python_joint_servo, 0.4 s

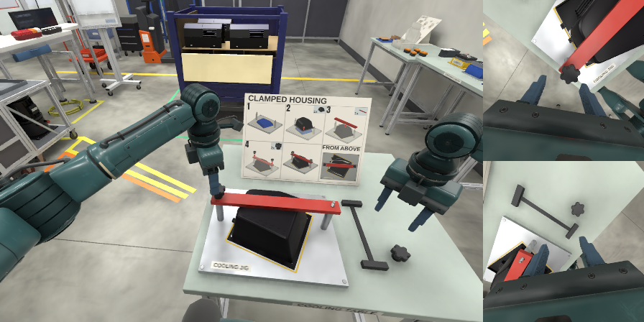R joints 62 85 -67 117 86 -87 -91, 356 -397 163, -1 0 -100, -84 -54 1, 60. L joints 73 6 -67 70 67 -104 161, 519 5 172, -1 0 -100, -97 -23 1, 65. Torso joints 475. Base. Head -9 40. Camera 113 -13 564, 76 -12 -64, -15 -99 0
right.servo_j([1.085, 1.492, -1.162, 2.049, 1.505, -1.526, -1.586])
right.gripper.move(0.060)
left.servo_j([1.276, 0.109, -1.164, 1.228, 1.167, -1.809, 2.818])
left.gripper.move(0.065)
torso.move(0.475)
base.move(0.000, 0.000, 0.000)
head.move(-0.151, 0.690)

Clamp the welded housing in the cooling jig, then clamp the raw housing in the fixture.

right.servo_j([0.920, 1.566, -1.278, 1.933, 1.443, -1.253, -1.652])
left.servo_j([1.282, 0.059, -1.179, 1.195, 1.164, -1.795, 2.842])
